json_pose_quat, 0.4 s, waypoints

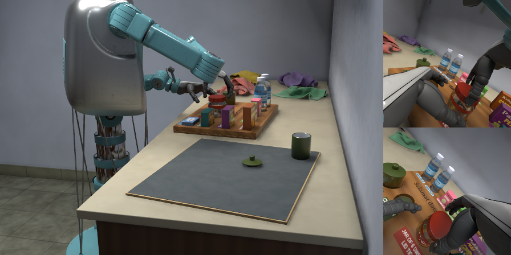R 431 -94 114, 0 0 -100, 92 -39 0, 81, tips 15 -2 124, 24 95 126, 6 93 125. L 405 -39 89, 34 -84 -42, -93 -37 0, 91, tips 15 6 124, 21 -99 125, 4 -100 125. Base. Camera -186 -1720 484, 28 92 -28, 95 -30 -2
{"right": {"position": [0.431, -0.094, 0.114], "rotation": [0.001, -0.835, -0.551, 0.000], "gripper": 0.081, "thumb": [0.015, -0.002, 0.124], "index": [0.024, 0.095, 0.126], "middle": [0.006, 0.093, 0.125]}, "left": {"position": [0.405, -0.039, 0.089], "rotation": [0.300, 0.698, -0.475, 0.445], "gripper": 0.091, "thumb": [0.015, 0.006, 0.124], "index": [0.021, -0.099, 0.125], "middle": [0.004, -0.100, 0.125]}, "base": [0.000, 0.000, 0.000]}

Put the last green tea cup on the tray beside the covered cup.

{"right": {"position": [0.440, -0.148, 0.140], "rotation": [0.001, -0.825, -0.565, 0.000], "gripper": 0.074, "thumb": [0.015, 0.002, 0.125], "index": [0.024, 0.091, 0.126], "middle": [0.006, 0.091, 0.125]}, "left": {"position": [0.417, 0.014, 0.105], "rotation": [0.285, 0.713, -0.458, 0.449], "thumb": [0.014, 0.006, 0.124], "index": [0.021, -0.100, 0.125]}}
